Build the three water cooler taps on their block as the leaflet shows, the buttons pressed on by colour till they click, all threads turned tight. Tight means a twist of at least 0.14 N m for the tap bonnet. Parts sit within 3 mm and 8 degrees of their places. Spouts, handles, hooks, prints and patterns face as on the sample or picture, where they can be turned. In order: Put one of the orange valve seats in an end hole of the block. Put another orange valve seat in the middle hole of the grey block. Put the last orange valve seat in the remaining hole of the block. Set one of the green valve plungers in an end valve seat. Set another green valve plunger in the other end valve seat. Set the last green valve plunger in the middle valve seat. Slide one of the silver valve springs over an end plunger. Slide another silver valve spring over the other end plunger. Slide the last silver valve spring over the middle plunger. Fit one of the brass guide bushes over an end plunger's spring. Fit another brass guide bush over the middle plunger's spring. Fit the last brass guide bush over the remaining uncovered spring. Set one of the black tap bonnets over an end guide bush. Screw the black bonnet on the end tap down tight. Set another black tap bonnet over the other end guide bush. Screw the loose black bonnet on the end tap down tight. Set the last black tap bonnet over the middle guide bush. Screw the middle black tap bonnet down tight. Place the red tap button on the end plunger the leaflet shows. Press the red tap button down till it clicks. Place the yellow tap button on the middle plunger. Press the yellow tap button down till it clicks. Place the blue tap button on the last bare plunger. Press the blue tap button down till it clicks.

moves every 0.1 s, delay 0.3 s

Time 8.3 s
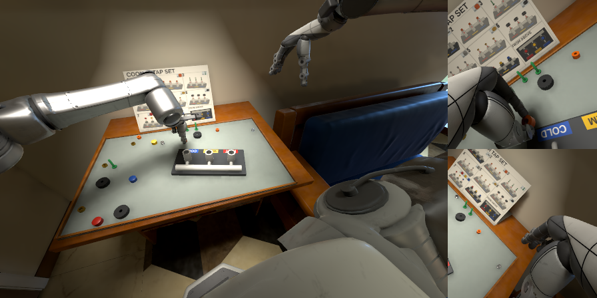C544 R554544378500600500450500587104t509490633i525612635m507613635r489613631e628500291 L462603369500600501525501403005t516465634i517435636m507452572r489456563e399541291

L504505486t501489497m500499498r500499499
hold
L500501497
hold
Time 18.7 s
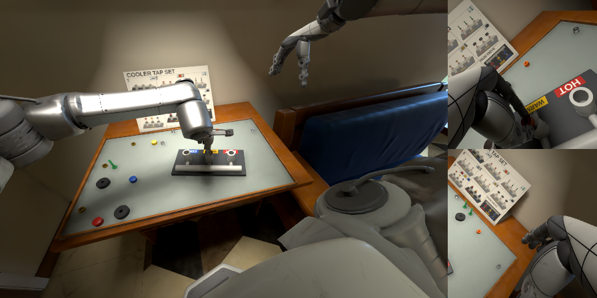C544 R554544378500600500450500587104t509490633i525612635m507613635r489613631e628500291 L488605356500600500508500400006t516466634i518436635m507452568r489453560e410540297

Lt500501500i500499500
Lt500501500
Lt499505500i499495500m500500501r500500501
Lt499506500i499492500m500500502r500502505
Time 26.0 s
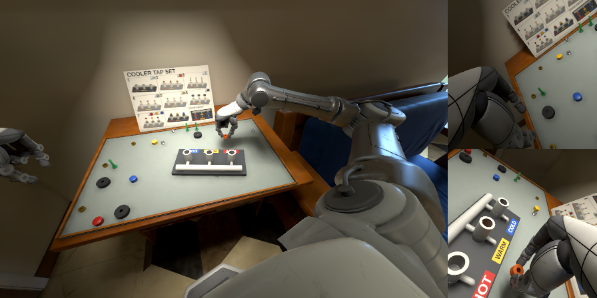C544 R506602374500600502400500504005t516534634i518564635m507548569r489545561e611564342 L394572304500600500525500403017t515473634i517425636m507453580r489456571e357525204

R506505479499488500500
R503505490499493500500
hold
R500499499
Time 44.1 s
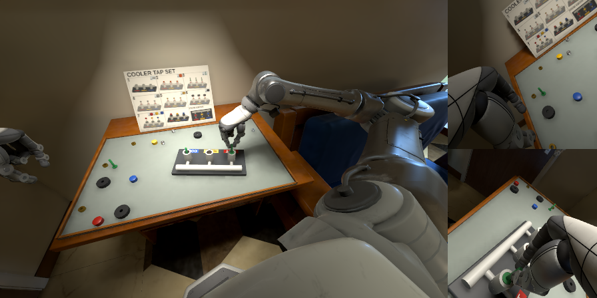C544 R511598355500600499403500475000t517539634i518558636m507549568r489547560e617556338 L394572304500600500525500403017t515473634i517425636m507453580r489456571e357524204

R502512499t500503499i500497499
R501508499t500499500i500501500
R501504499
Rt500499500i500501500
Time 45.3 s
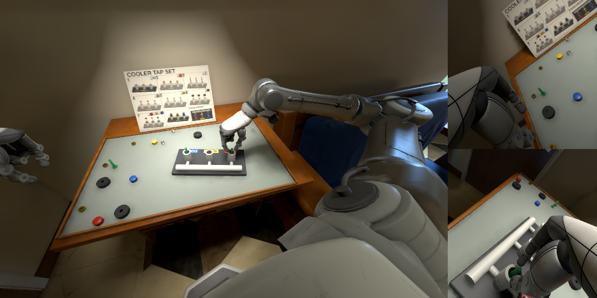C544 R511603355500600499403500475010t515531634i517567636m507548572r489546564e618558337 L394572304500600500525500403017t515473634i517425636m507453580r489456571e357524204

R501488500500510500500i500499500m500500502r500499503 L498510515
R503483503500514500500m500500502 L497517525t500499500i500501500
R505479506500517500500m500500502 L496523533t500496499i500504499m500500499r500500499
R507475511500519500500m500500502 L497526537t500500501i499500500m499500500r500501500
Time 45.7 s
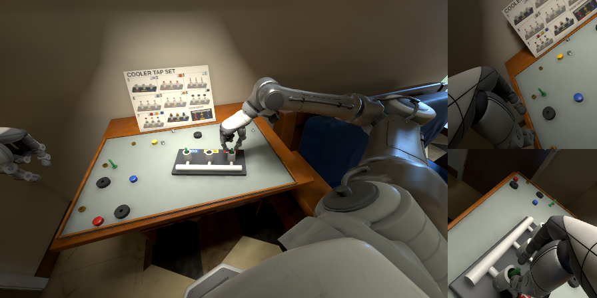C544 R511602356500600499402500480010t516532634i517569636m506548577r489544570e618557337 L394573307500600500525500403013t515470634i516429635m507453580r489456571e357525205

R509473514500519500500 L496526538t500499500i500501500r500501500
R511473516501519500500 L496527538t500495499i501504499m500500499r500500499
R511474517501519500500 L496528538501500500500t500499500i500499501m500500501r500499500e504516536
R511475518500519500500 L496529538t500501500i500499500
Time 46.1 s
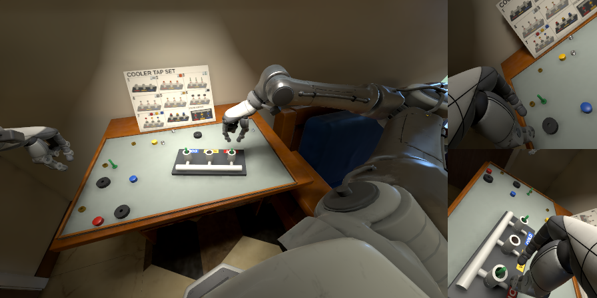C544 R514592359500600499400500506009t516533634i517569636m507547579r489544571e622549333 L392584321500600499525499403009t516467634i516431635m507453580r489457571e356530218

R512476519500519500500 L496529537i499498501m500500501r500500501
R512476519501519500500 L496529533
R512477518501518500500 L497527529
R511482516500518500500 L498523518
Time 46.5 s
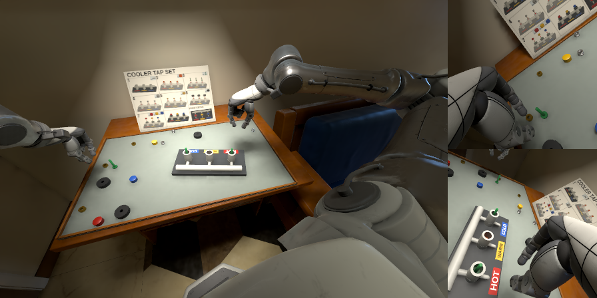C544 R518581368500600499406500535009t516533634i517569636m507547580r489544571e624540329 L390597338501600499525499403008t516467634i517431635m506453580r489456571e357538234

R509487514501518500500 L499518508
R506494509501516500500 L499509502
R504499505501512500500
R502501502500506499500
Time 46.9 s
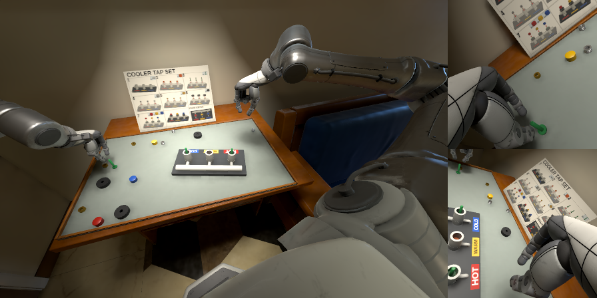C544 R523573376500600499420500560009t516533634i517569636m507547580r489544571e625535326 L389608349500600499525499403009t516467634i516431636m507453580r489457571e360546245

R501500500500502499500
hold
hold
hold
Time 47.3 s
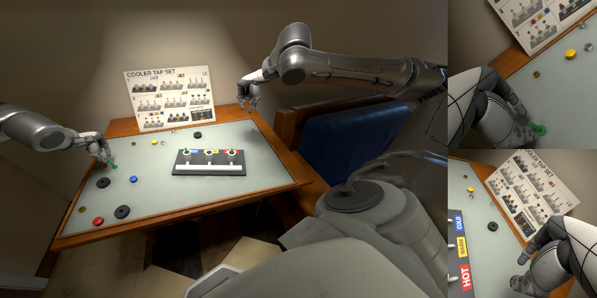C544 R525573379500600499430500571009t516533634i517569636m507547580r489544571e625535327 L388610349500600500525500403009t516467634i516431636m507453580r489457571e360547245

hold
hold
R499500498
hold
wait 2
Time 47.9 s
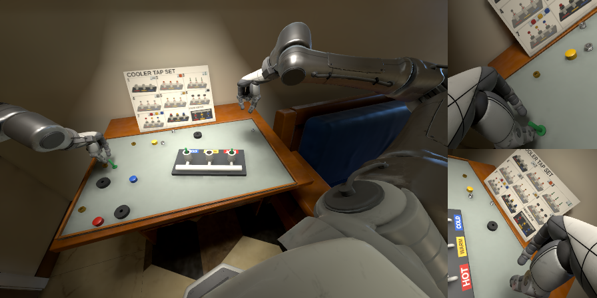C544 R525572379500600500430500571009t516533634i517569636m507547580r489544571e625535327 L388610349500600500525500403009t516467634i516431636m507453580r489457571e360547245

L500506499
L499512499t500499500i500503500
L499513499t501496500i501506500
L500508499
Lt501496501i501506500
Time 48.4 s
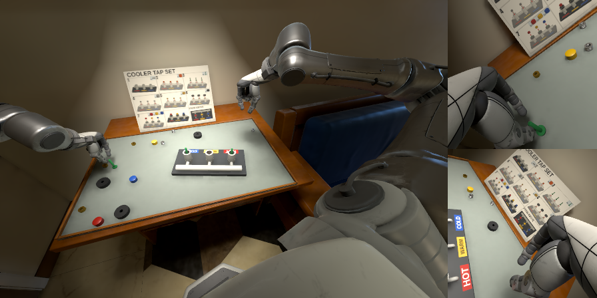C544 R524573379500600500430500571009t516533634i517569636m507547580r489544571e624536328 L388611350500600500525500403009t516467634i516431636m507453580r489457571e360548245

L500500499t500497501i500506500
Lt500496500i500506500
Lt501494500i501506500
Lt501497499i501503499
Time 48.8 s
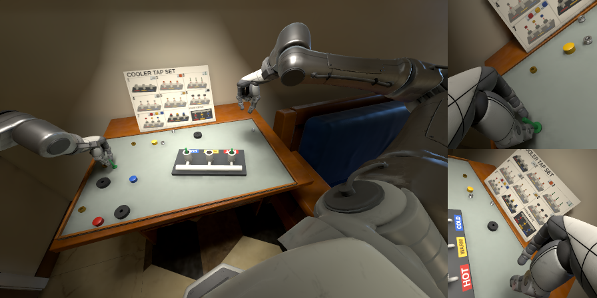C544 R524573379500600500430500571009t516533634i517569636m507547580r489544571e625536327 L388615349500600500525500403002t516464634i517437636m507453580r489457571e360550246

Lt500493498i501507497m500500499r500500499
L500500498t501489496i502512495m500500496r500500497
Lt501487495i502513495
L503494499t501488496m500500496r500500497
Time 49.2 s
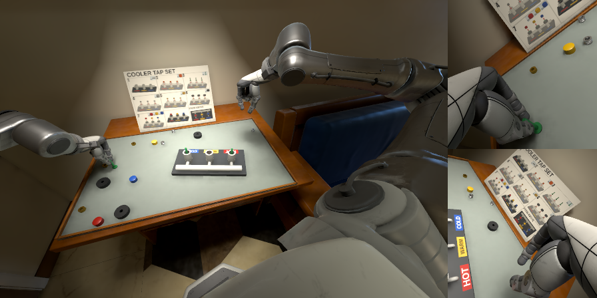C544 R524573379500600500430500571009t516533634i517569636m507547580r489544571e624536328 L388615350500600500525500403000t517461635i518440637m507453580r489457571e360550246

L507486499500501500500t501488496m500500497r500500497
L518479500500502500500t501488497m500500497r500500497
L533476501500502500500t501488497m500500497r500500497
R501499499 L543477501500502500500t501488496m500500497r500499497
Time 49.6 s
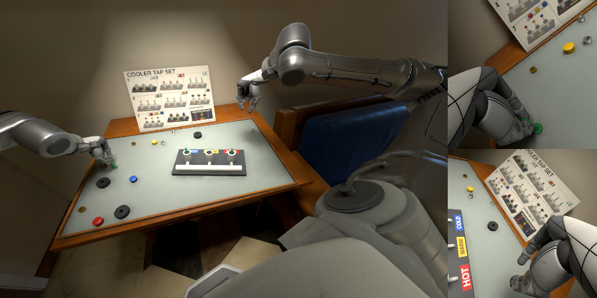C544 R524573379500600500430500571009t516533634i517569636m507547580r489544571e625536328 L389614349500600500525500403000t517460634i518441636m507453576r489457568e360549246

L548477502500502500500
L549479502500502500500t501488496m500500497r500499497
L549480501500503500500
L549481501
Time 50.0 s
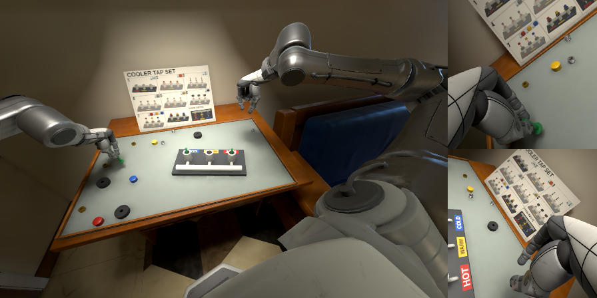C544 R525573379500600500430500571009t516533634i517569636m507547580r489544571e624536328 L401605350500600500523500403000t517460635i518441636m507453572r489456564e363545251

L549482501499502500500t501488496m500499498r500499499
L550483501499503500500
L551484501500503499500
L550485501500503499500
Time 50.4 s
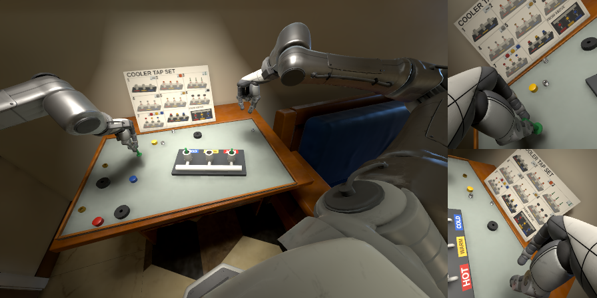C544 R525573379500600500430500571009t516533634i517569636m507547580r489544571e624536327 L423597352500600500519500402000t517460634i518441636m507453570r489455562e369540262

L550486501
L551488501500502500500
L552490501501503500500
L551492502501503500500
